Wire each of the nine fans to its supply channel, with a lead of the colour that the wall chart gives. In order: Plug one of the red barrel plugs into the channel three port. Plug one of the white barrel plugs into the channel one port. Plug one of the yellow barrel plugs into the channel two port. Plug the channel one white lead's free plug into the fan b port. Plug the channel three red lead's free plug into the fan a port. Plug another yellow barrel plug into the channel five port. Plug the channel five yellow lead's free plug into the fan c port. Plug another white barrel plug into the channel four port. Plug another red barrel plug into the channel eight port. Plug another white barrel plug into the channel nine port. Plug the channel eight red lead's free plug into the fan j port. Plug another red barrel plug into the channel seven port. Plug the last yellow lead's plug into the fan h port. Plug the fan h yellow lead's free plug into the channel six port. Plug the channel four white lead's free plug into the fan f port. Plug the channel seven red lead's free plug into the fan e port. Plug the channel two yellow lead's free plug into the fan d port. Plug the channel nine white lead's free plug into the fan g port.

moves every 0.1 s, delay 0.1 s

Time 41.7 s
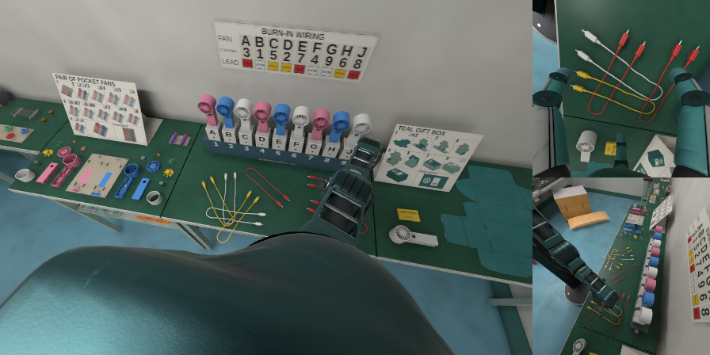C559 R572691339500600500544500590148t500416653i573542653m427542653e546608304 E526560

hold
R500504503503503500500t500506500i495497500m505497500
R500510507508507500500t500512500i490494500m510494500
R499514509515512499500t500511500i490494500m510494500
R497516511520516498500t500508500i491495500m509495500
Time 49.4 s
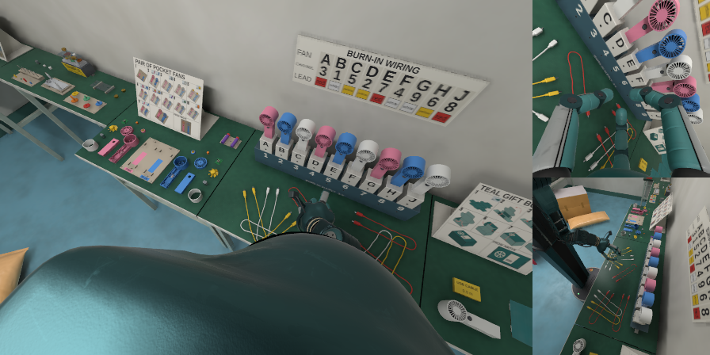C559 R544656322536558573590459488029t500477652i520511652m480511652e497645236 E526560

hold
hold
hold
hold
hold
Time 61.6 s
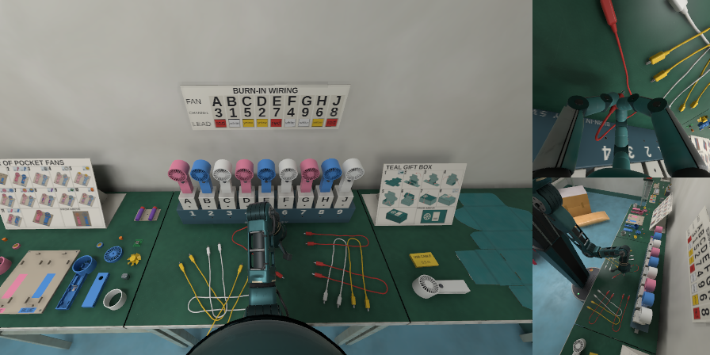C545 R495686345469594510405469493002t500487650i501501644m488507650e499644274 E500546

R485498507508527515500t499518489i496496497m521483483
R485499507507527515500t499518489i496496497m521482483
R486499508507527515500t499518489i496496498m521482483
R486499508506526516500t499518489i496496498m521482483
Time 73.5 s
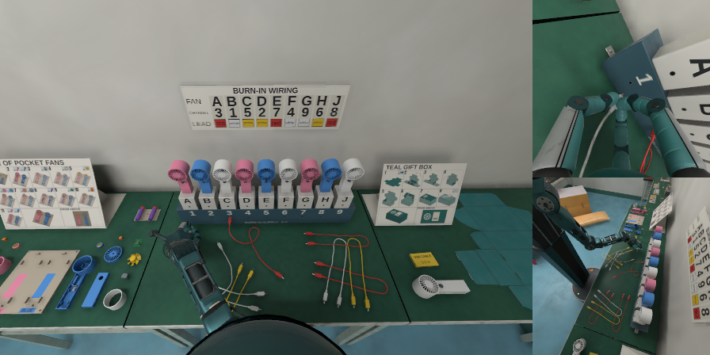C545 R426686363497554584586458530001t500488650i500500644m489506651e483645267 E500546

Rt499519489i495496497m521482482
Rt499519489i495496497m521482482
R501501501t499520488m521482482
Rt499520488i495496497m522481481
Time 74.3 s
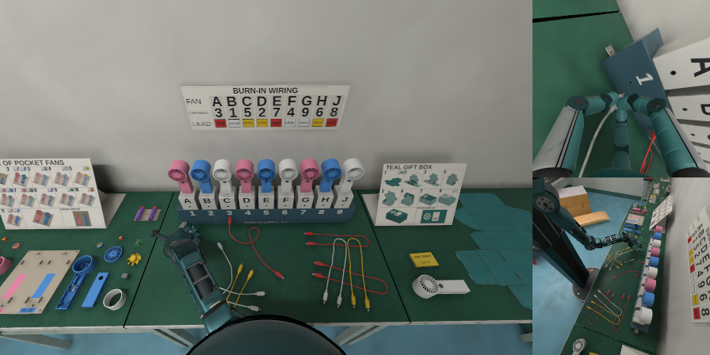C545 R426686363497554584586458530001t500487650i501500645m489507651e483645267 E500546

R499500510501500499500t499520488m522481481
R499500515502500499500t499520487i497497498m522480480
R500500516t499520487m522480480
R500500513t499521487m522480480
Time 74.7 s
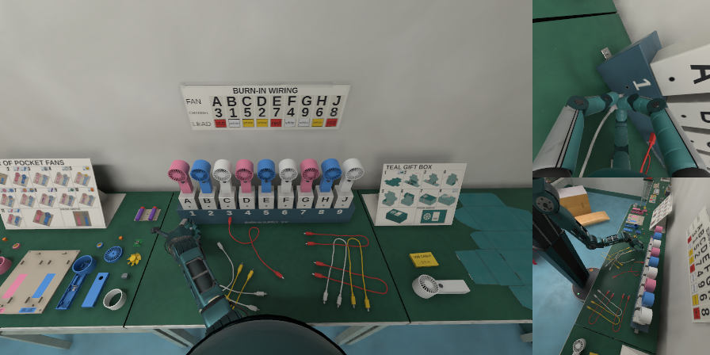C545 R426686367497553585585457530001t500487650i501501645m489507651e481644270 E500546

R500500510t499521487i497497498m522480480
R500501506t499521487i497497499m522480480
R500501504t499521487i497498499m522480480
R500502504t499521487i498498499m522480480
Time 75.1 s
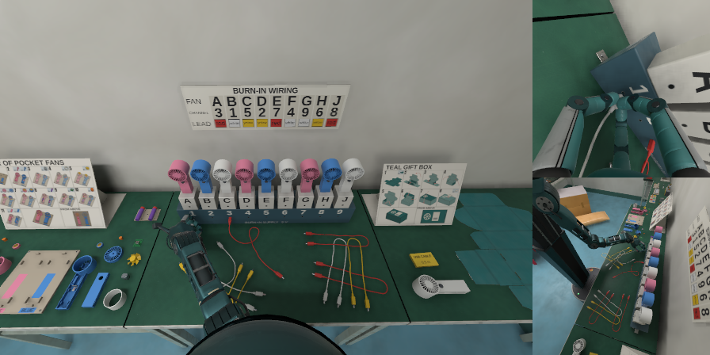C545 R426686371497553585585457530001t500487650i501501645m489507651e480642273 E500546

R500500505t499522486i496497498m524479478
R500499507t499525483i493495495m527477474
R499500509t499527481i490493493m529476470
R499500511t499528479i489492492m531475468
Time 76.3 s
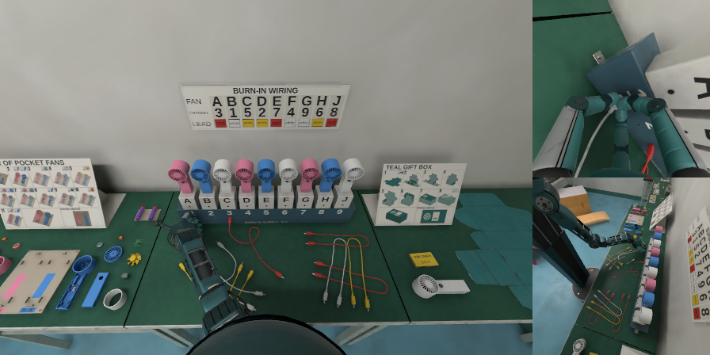C545 R426686373497553585585457530001t500488650i501500644m489506650e479641275 E500546

R500500496t500522486i485491487m528484478
Rt500520488i487492489m526485480
R500500497500499500500t500523485i484491486m529483476
Rt500526482i481489482m532482472
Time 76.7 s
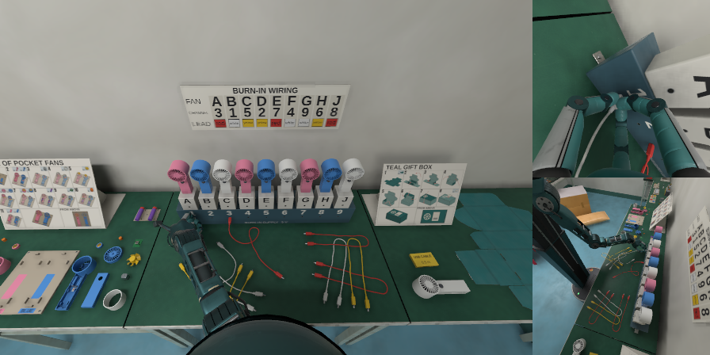C545 R426686373497552585585457529001t500487650i500500644m489507651e479641274 E500546

R500500497500500500500
Rt500526483
Ri482489483
Rt500516490i488493490m521488485
R499500498t500503498i498499498m504498498
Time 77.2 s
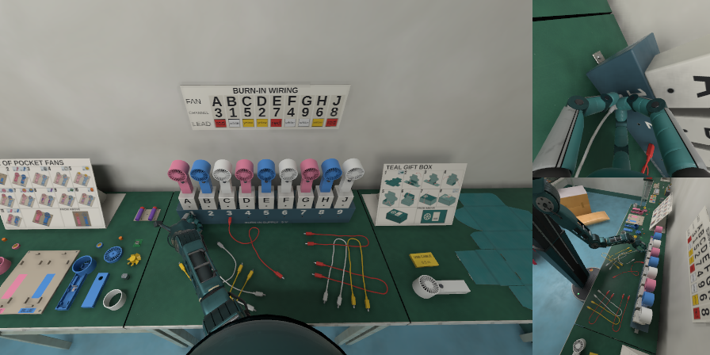C545 R426686373497552585585457529000t500488650i500500644m489506651e480641274 E500546

R499500499t500499500i501500500m499500500
Rt500499500i502501500
Rt500499500m499500500
Rt500498500i503502501m499501500
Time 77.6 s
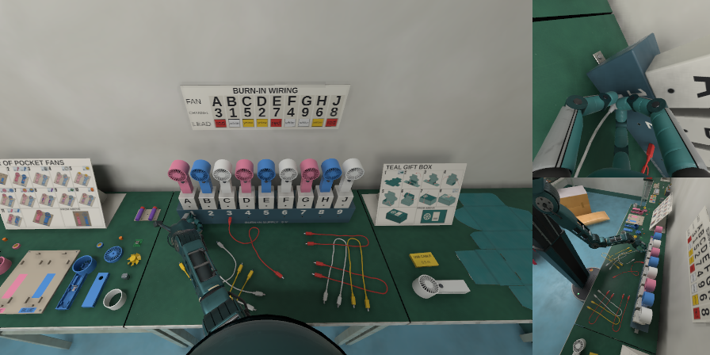C545 R426686373497552585585457530005t500485651i501501644m486508651e479641275 E500546

Rt500494501i509505504m496502500
R500500500t500494501i513507506m494503500
Ri513507506
Rt500498501i509505504m497502501
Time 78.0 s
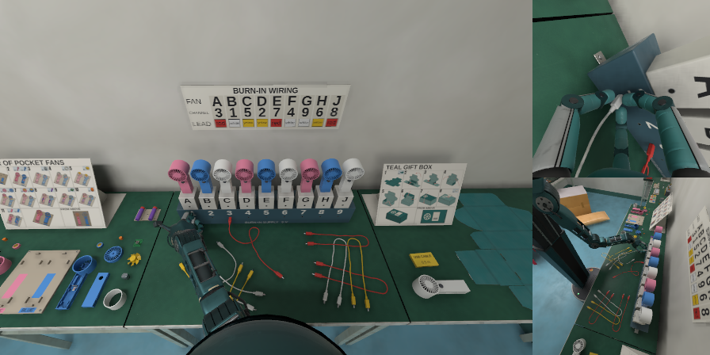C545 R426686373497552585585457530020t500479652i511506649m482510652e479641275 E500546

Rt500498501i506503503
Ri506503502
Ri507504502
Ri507504503
Ri508505503
Ri508505503
R500498502i509505503
R501497500i509505504
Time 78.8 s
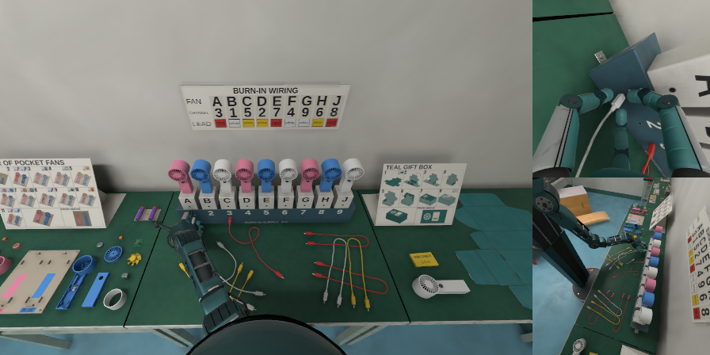C545 R426687373497553585585457530027t500477653i516509651m480512652e479641275 E500546

R501495496i510506504
R501490490
R501485484
R504489473498493499500i500500499
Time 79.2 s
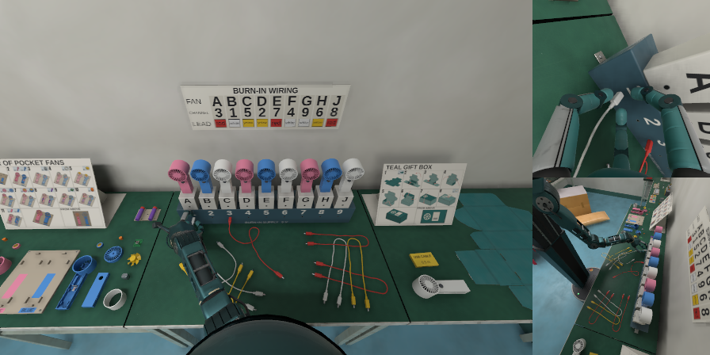C545 R426684370497552585585457530033t500477653i524514654m480512652e481642272 E500546

R508497461496485498500i495497498
R514504453494478498500
R518508450493474497500i496498499
R519510451493472497500
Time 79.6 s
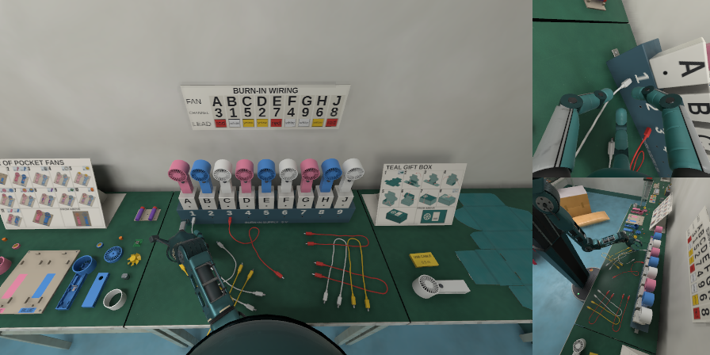C545 R429682355482557580577457548031t500477653i522513653m480512652e489647262 E500546

R518510453493472498500
R516509460494477499500
R512507469495482499500
R507505482497489499500
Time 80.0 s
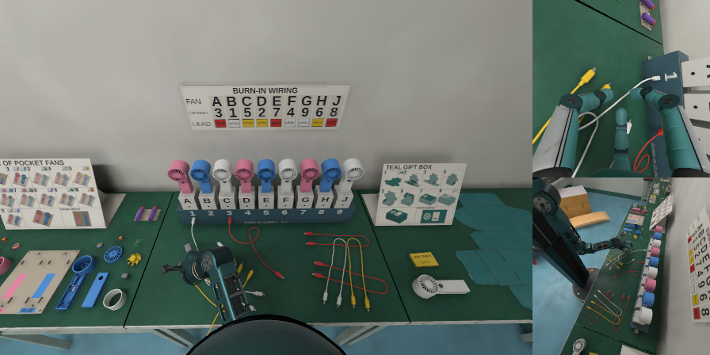C545 R436686335456565563551461576030t500477653i520512653m480512652e497650252 E500546

R503502493
hold
hold
hold
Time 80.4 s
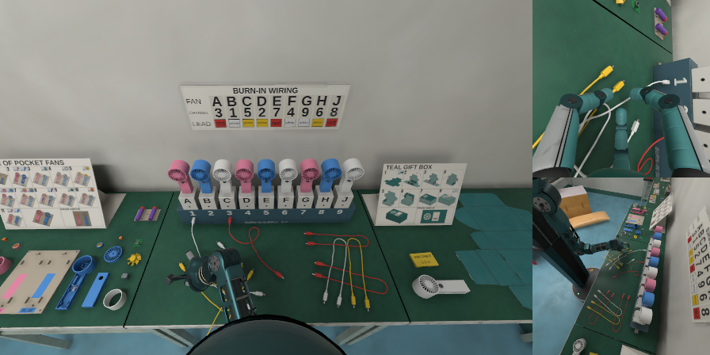C545 R437687330451566556543462582030t500477653i520512653m480512652e498650251 E500546

hold
R494505508
R487510516499501500500
R485515520
R486518518500501499500
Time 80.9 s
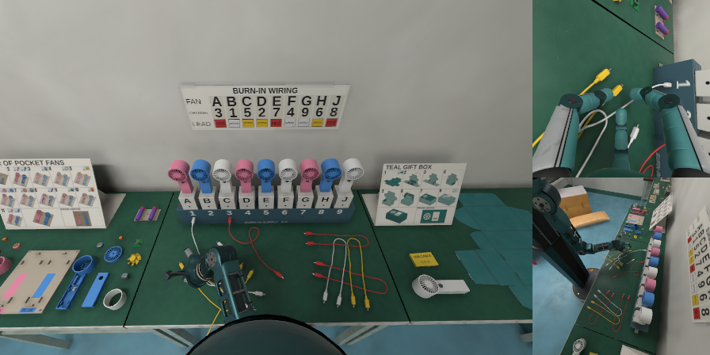C545 R434690334452567556544463582030t500477653i520512653m480512652e496649255 E500546

R490517512
R495514505
R499509502
R500506500
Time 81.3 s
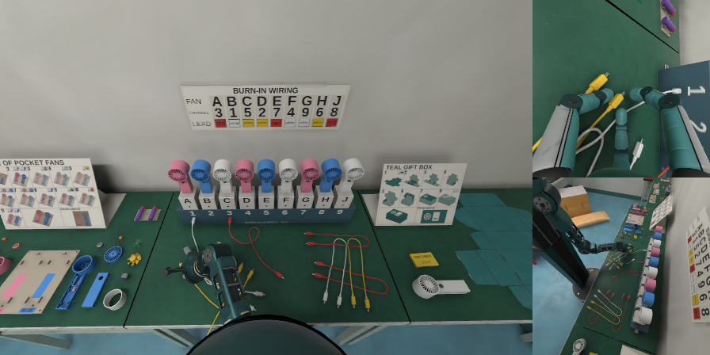C545 R430697339452567557544462581029t500478652i520512653m480512652e493648260 E500546

R501506500
Rm501500500
Rt500504501i495497500m504498500
hold
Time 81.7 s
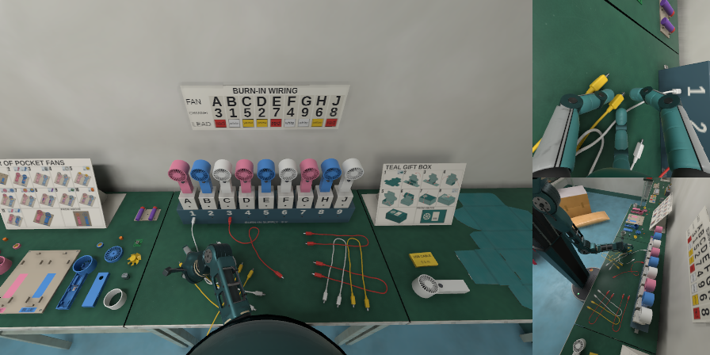C545 R430697339452566557544462581028t500479652i520512653m480511652e493648261 E500546

Rt500504501i495497500m504498501
Rm504498500
R500504500499500500500t500505498i492495496m507496497
Rt500516492i479488487m520489488
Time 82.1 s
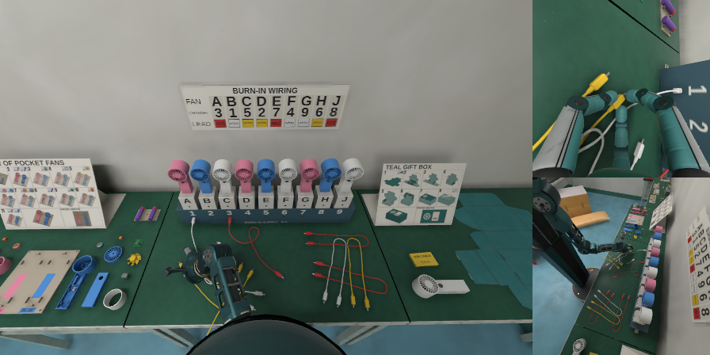C545 R430697339452567557544462581016t500485652i514508653m485509652e493648261 E500546

R500500500t500525485i469482476m530482477
R500493499t500528481i472484475m533481471
R500486499i478487480m533481472
R500479500t500523486i484491487m528484479
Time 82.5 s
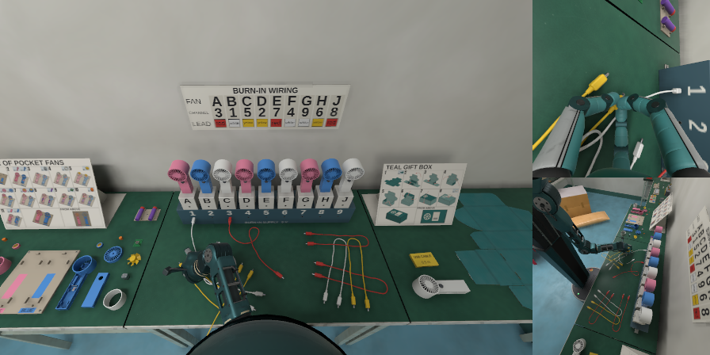C545 R431696339452567557544463582001t500488651i500500645m488507651e493648260 E500546

R500480500t500519489i488493491m524486483
hold
R500498500
R500500500
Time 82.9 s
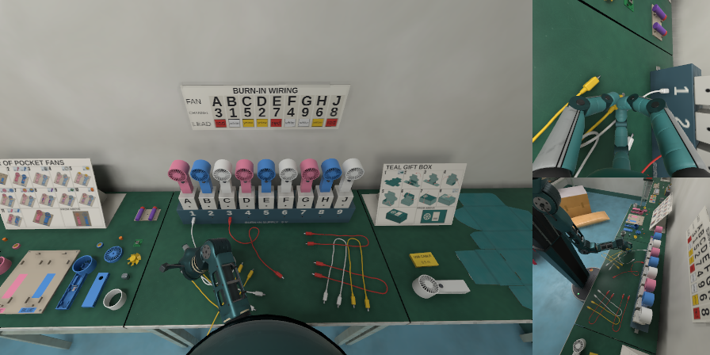C545 R430690339452567557544463582001t500488651i501500645m488507651e493648260 E500546

hold
R502497503501503500500
R504492508503510501500
R509490516504517502500
R515491527506523502500
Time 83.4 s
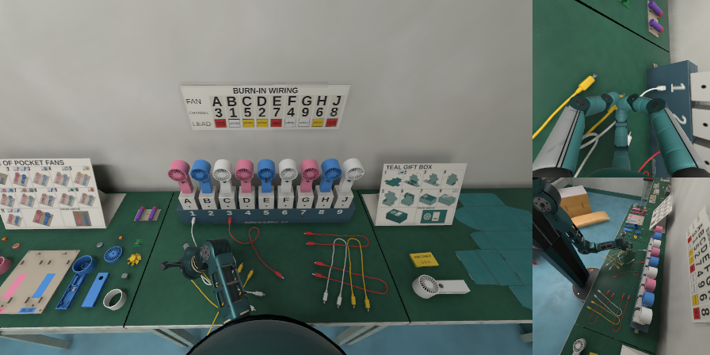C545 R431688341456566561550462578001t500488651i501500645m488507651e493648259 E500546

R520493535507527503500
R522496538508529503500t500521487i486492489m526485481
R521500535507526502500t500524485i483490485m529483477
R516504529506521502500t500527482i480488482m532482473
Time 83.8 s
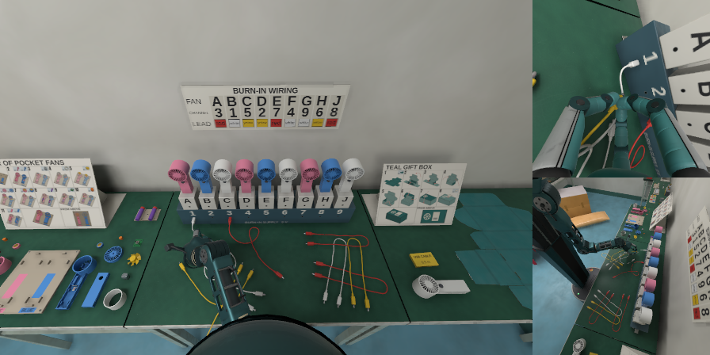C545 R440685355480558579576458550001t500488651i501500645m488507651e493648259 E500546

R510505519504514501500t500528481i479488480m533481471
R504503508
R501500502501501500500t500526483i481489483m531482475
Rt500520488i487493490m525486482
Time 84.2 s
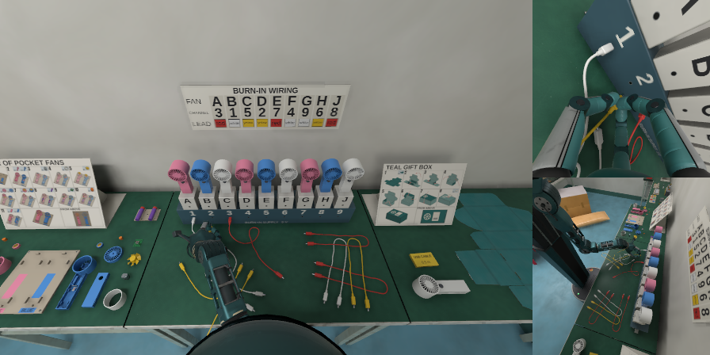C545 R445686363496553585585457531001t500488651i500500645m488507651e492648261 E500546

Rm524486483
hold
hold
R499501499
hold
